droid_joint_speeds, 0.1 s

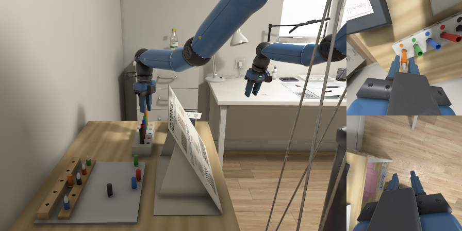R joints -28 40 47 -4 -69 3, 657 81 952, 30 9 -95, 43 -90 5, 34. L joints 40 38 47 0 -86 -165, 514 578 919, -1 0 -100, -82 57 0, 26. Torso joints 804. Base. Camera -696 461 1345, 94 0 -35, 0 -100 1

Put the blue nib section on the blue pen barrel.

[0.00, -0.01, 0.02, 0.00, -0.01, 0.00, 0.63, 0.00, -0.08, 0.43, 0.00, -0.35, 0.00, 0.64, 0.000, 0.000, 0.000, 0.00]
